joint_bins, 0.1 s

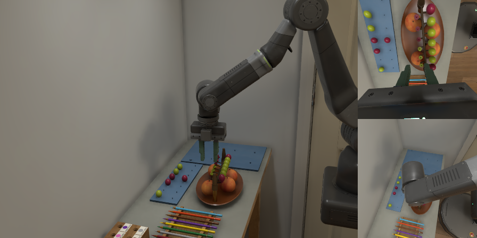R joints -21 36 88 0 56 106, 534 113 148, 0 1 -100, -100 -9 0, 33. Torso joints 457. Camera 183 1209 703, 36 -87 -34, -93 -37 -5

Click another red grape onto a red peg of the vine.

134 136 115 128 133 123 79 128
